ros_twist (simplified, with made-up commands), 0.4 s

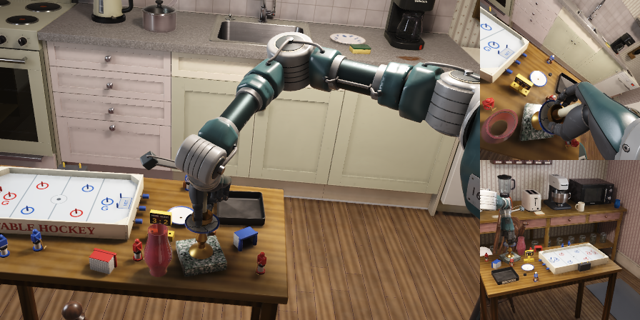R 480 -352 126, -1 1 -100, -47 -88 -1, 35, tips 17 19 124, 25 69 125, 5 69 125, -10 43 56, -22 42 51. Camera 743 473 770, -33 -80 -50, -94 34 7

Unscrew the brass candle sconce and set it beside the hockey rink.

twist: {linear: {x: 0.004, y: 0.004, z: 0.001}, angular: {x: -0.01, y: 0.01, z: 1.76}}
gripper: {position: 0.020}
thumb: {thumb_x: 0.000, thumb_y: 0.000, thumb_z: 0.000}
index: {index_x: 0.000, index_y: 0.000, index_z: 0.000}
middle: {middle_x: 0.000, middle_y: 0.000, middle_z: 0.000}
ring: {ring_x: 0.000, ring_y: 0.000, ring_z: 0.000}
little: {little_x: 0.000, little_y: 0.000, little_z: 0.000}
